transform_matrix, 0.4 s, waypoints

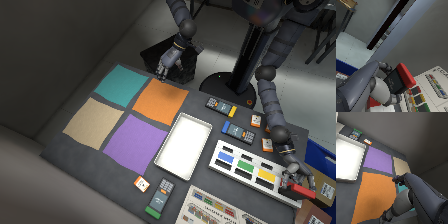R 623 21 200, 0 0 -100, 100 0 0, 96, tips 15 -12 123, 21 106 124, 4 106 125, -13 107 122, -28 104 102. L 543 716 114, 87 46 -19, 47 -88 -2, 63, tips 17 -8 124, 24 -87 126, 7 -86 125, -10 -43 56, -22 -42 51. Base. Camera 942 512 891, -23 -42 -88, -82 58 -6
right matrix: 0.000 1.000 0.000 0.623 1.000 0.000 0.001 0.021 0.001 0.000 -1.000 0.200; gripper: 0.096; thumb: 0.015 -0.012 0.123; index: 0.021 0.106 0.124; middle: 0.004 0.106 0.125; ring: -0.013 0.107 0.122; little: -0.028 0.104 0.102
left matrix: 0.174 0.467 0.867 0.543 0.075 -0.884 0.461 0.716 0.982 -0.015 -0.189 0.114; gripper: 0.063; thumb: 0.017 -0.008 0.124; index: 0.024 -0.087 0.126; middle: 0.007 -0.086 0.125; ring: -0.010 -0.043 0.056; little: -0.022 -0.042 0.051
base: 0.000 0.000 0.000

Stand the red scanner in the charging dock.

right matrix: -0.001 1.000 0.000 0.623 1.000 0.001 0.000 0.021 0.000 0.000 -1.000 0.199
left matrix: 0.185 0.469 0.864 0.543 0.086 -0.883 0.461 0.715 0.979 -0.011 -0.204 0.100; gripper: 0.048; thumb: 0.016 -0.030 0.122; index: 0.024 -0.080 0.126; middle: 0.006 -0.072 0.123; little: -0.021 -0.041 0.052
